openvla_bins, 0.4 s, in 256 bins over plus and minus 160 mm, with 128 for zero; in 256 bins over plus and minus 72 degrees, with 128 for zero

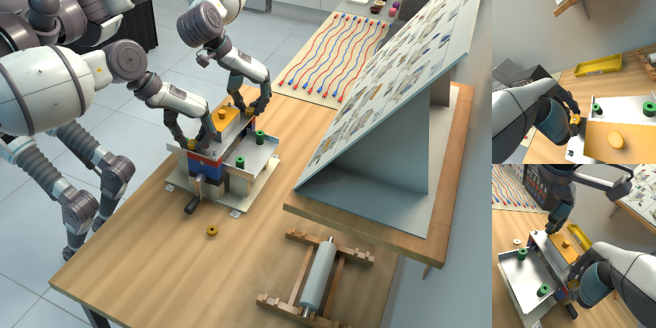R -133 -57 984, 0 74 68, 100 -1 1, 14, tips 18 42 152, 34 76 154, 8 77 154. L 8 -152 1090, -1 73 68, -99 6 -8, 11, tips 16 -42 151, 35 -78 154, 8 -70 151. Base. Camera 1607, 1 -73 -68

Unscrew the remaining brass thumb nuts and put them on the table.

127 128 129 128 130 131 35 124 104 137 130 141 133 128 139 132 127 127 128 128 131 130 30 123 152 137 130 115 132 128 122 131 128 128 128
